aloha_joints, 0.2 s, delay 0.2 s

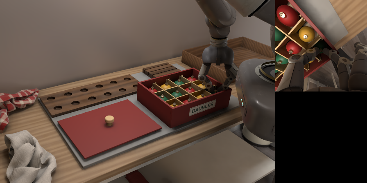R joints 9 56 -62 135 60 51 40, 181 -333 90, -11 0 -99, -99 2 11, 9, tips 0 -17 176, 30 110 168, 0 15 178, -30 111 168. Torso joints 816. Base. Camera 308 712 628, 15 -86 -49, -98 -19 3
[0.163, 0.972, -1.085, 2.360, 1.053, 0.895, 0.706, 0.06, 0.000, -0.017, 0.176, 0.030, 0.110, 0.168, 0.000, 0.015, 0.178, -0.030, 0.111, 0.168, 0.816, 0.000, 0.000, 0.000]

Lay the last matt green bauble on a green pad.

[0.119, 0.931, -1.143, 2.372, 0.976, 0.916, 0.737, 0.07, 0.000, -0.019, 0.176, 0.030, 0.116, 0.163, 0.000, 0.016, 0.177, -0.030, 0.117, 0.164, 0.816, 0.000, 0.000, 0.000]
